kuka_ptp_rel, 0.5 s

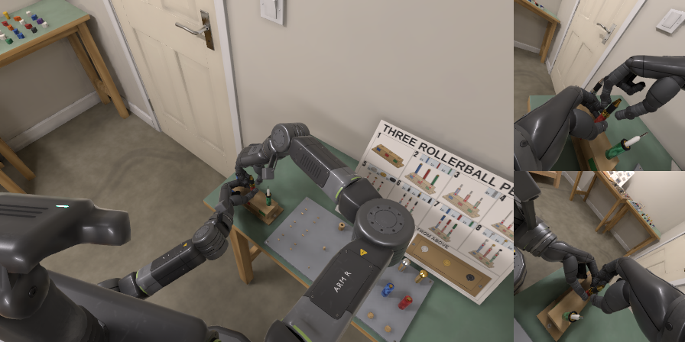R joints 94 29 -95 78 116 -56 -45, 538 -49 101, -1 0 -100, 9 100 0, 18, tips 15 30 125, 24 63 125, 6 63 125, -10 40 66, -22 39 60. L joints 20 1 -47 102 -45 -60 133, 536 -48 59, 73 -61 -32, -64 -77 0, 9, tips 15 -35 124, 24 -59 125, 6 -60 125, -10 -43 56, -22 -42 51. Torso joints 244. Base. Camera 17 -259 868, 57 21 -79, 29 -96 -5

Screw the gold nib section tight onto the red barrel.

R: PTP_REL {A1 -1.59, A2 -22.05, A3 3.44, A4 -37.62, A5 4.01, A6 -40.85, A7 -57.87}
R: GRIP(18.6)
L: PTP_REL {A1 -0.01, A2 -0.01, A3 -0.03, A4 0.12, A5 -0.02, A6 -0.07, A7 -0.07}
L: GRIP(0.0)
L: SET_thumb({thumb_x 0.2, thumb_y 1.2, thumb_z 0.3})
